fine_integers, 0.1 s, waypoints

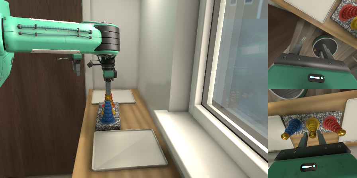R 561 163 150, -1 1 -100, 15 99 1, 35. L 429 414 202, 0 0 -100, 9 -100 0, 70. Base. Camera 304 -922 516, 33 89 -30, 94 -34 2
56116,16284,14957,-2320,-31255,-116,3506,42948,41433,20223,-31342,-1375,-22,6970,0,0,0

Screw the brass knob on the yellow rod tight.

56148,16240,14901,663,-31366,-92,3506,42920,41421,20242,-31388,-1516,-56,6970,-1,10,1
